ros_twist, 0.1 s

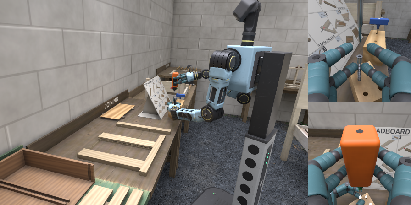R 526 -31 1087, 82 50 -28, 52 -85 0, 34, tips 18 -25 130, 19 26 131, -19 26 130, -19 -24 130. L 526 -27 890, 66 -75 -7, -75 -66 0, 20, tips 19 18 131, 19 -18 131, -19 -10 129, -19 10 129. Base. Camera -338 1162 1376, 63 -71 -31, -74 -68 4

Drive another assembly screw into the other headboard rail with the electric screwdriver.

right_twist: {linear: {x: 0.000, y: 0.000, z: 0.012}, angular: {x: 0.00, y: 0.00, z: 0.00}}
right_gripper: {position: 0.020}
right_thumb: {thumb_x: 0.000, thumb_y: 0.000, thumb_z: 0.000}
right_index: {index_x: 0.000, index_y: 0.000, index_z: 0.000}
right_middle: {middle_x: 0.000, middle_y: 0.000, middle_z: 0.000}
right_ring: {ring_x: 0.000, ring_y: 0.000, ring_z: 0.000}
left_twist: {linear: {x: -0.066, y: 0.069, z: 0.020}, angular: {x: 0.00, y: 0.00, z: 0.00}}
left_gripper: {position: 0.020}
left_thumb: {thumb_x: 0.000, thumb_y: 0.000, thumb_z: 0.000}
left_index: {index_x: 0.000, index_y: 0.000, index_z: 0.000}
left_middle: {middle_x: 0.000, middle_y: 0.000, middle_z: 0.000}
left_ring: {ring_x: 0.000, ring_y: 0.000, ring_z: 0.000}
cmd_vel: {linear: {x: 0.000, y: 0.000}, angular: {z: 0.00}}
